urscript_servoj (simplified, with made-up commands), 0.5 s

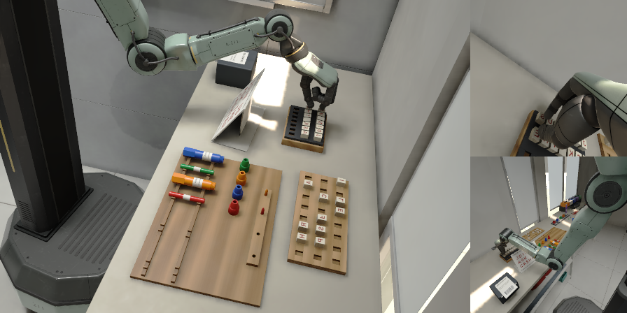R joints -25 19 95 -13 -72 18, 672 246 65, 10 2 -99, 99 12 10, 3, tips 20 41 148, 21 74 149, 8 53 88, -13 49 79. Torso joints 638. Base. Camera 767 -869 805, -20 72 -67, 93 36 11
servoj([-0.4361, 0.3287, 1.6522, -0.2224, -1.2646, 0.3070])
rq_move(249)
set_thumb([0.020, 0.041, 0.148])
set_index([0.021, 0.074, 0.149])
set_middle([0.008, 0.053, 0.088])
set_ring([-0.013, 0.049, 0.079])
set_torso([0.638])
set_base([0.000, 0.000, 0.0000])

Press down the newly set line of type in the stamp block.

servoj([-0.4187, 0.4009, 1.6106, -0.1767, -1.3989, 0.2772])
rq_move(255)
set_thumb([0.021, 0.052, 0.145])
set_index([0.022, 0.064, 0.147])
set_middle([0.008, 0.052, 0.085])
set_ring([-0.013, 0.048, 0.076])
set_base([0.000, 0.000, 0.0004])
